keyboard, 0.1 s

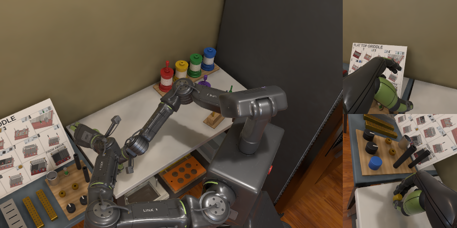R -180 1279 775, -1 100 0, -100 -1 9, 10, tips 15 34 124, 24 58 126, 7 60 125, -10 40 65, -21 39 58. L -272 1064 829, -9 76 65, 93 30 -22, 80, tips 15 1 124, 23 -94 125, 6 -94 125, -10 -40 66, -22 -39 60. Base. Camera 2148, 4 75 66, 100 -5 0

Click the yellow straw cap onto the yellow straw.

R> d18 r8 w13 q1 x10 thumb 0 -1 1 ring 0 0 -2
